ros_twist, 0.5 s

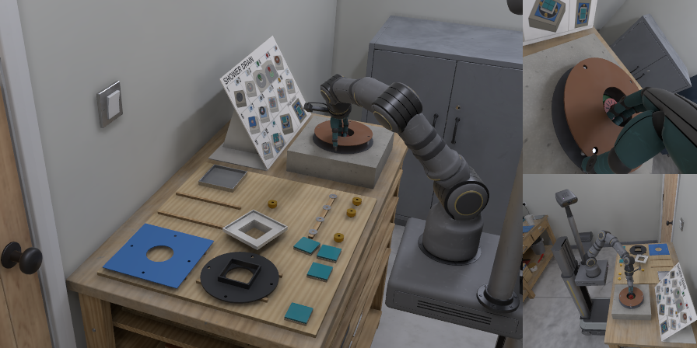R 418 -288 97, -5 5 -100, -2 -100 -5, 51, tips 13 6 105, 18 68 105, 4 71 105. Base. Camera 64 1361 947, 29 -81 -50, -94 -35 2

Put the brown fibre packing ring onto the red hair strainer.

twist: {linear: {x: 0.000, y: 0.001, z: -0.008}, angular: {x: 0.00, y: 0.00, z: 0.00}}
gripper: {position: 0.036}
thumb: {thumb_x: 0.000, thumb_y: 0.000, thumb_z: 0.000}
index: {index_x: 0.000, index_y: 0.000, index_z: 0.000}
middle: {middle_x: 0.000, middle_y: 0.000, middle_z: 0.000}
cmd_vel: {linear: {x: 0.000, y: 0.000}, angular: {z: 0.000}}
